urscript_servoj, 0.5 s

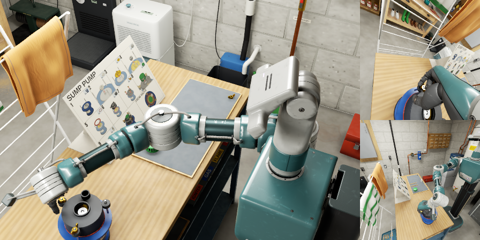R joints 86 -13 -92 50 55 -95 103, 633 155 174, -5 2 -100, 76 -65 -5, 15, tips 15 25 125, 15 67 125, 6 44 74, -9 40 66, -21 39 59. Torso joints 758. Base. Camera -15 619 1194, 33 -64 -70, -89 -45 -1
servoj([1.5020, -0.2272, -1.6034, 0.8696, 0.9513, -1.6662, 1.7929])
rq_move(215)
set_thumb([0.015, 0.025, 0.125])
set_index([0.015, 0.067, 0.125])
set_middle([0.006, 0.044, 0.074])
set_ring([-0.009, 0.040, 0.066])
set_little([-0.021, 0.039, 0.059])
set_torso([0.758])
set_base([0.000, 0.000, 0.0000])

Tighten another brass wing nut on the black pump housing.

servoj([1.4906, -0.1075, -1.5958, 1.0939, 0.9404, -1.7251, 1.8808])
rq_move(214)
set_index([0.015, 0.069, 0.125])
set_ring([-0.010, 0.040, 0.066])
set_base([0.000, 0.000, 0.0001])
